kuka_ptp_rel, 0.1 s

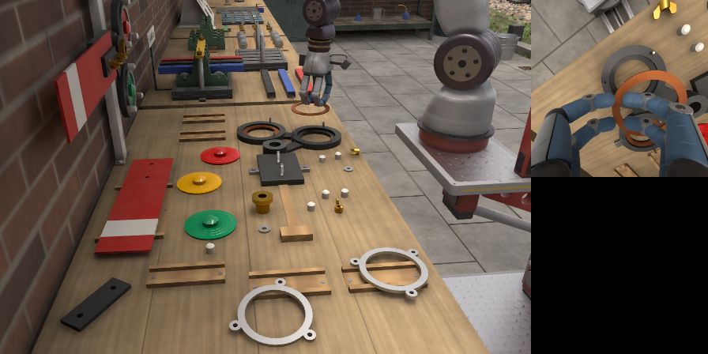R joints 37 17 136 3 26 -99, 584 -219 91, 3 1 -100, 51 86 2, 9, tips 18 -13 130, 18 12 131, -18 13 131, -18 -13 131. Torso joints 404. Base. Camera 833 1012 522, -8 -88 -47, -100 9 -1

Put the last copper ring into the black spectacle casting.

PTP_REL {A1 0.44, A2 1.84, A3 0.79, A4 1.08, A5 -2.44, A6 -1.71}
GRIP(0.0)
